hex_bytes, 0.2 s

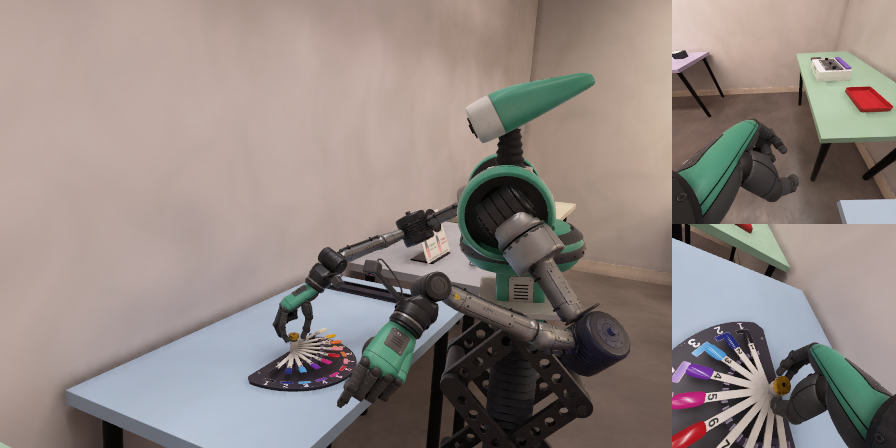R -85 604 1446, 1 100 0, -95 1 -31, 32, tips 14 24 125, 25 70 126, 6 71 125, -10 41 58, -22 41 53. L 36 457 867, -52 84 13, 22 -2 98, 21, tips 15 -22 124, 15 -72 125, 7 -44 74, -9 -40 66, -21 -39 60. Base. Camera 677, 1 20 98, 100 -4 0

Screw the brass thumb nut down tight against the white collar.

8097FB8017FD7E6432B9581284E7FF7F27AF8008017CC8008017FC8598017F8843800800800800800800C65800800800800800800800800800800800800800800800800800800
